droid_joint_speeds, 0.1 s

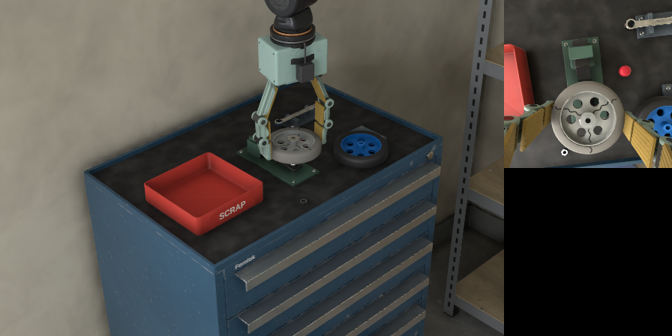R joints -10 44 81 0 54 25, 912 150 80, 0 0 -100, -25 -97 0, 119. Torso joints 152. Camera -209 1211 1001, 65 -54 -54, -66 -75 -3

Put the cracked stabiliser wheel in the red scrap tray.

[-0.04, -0.07, -0.10, 0.00, 0.15, 0.12, 0.38, 0.000]
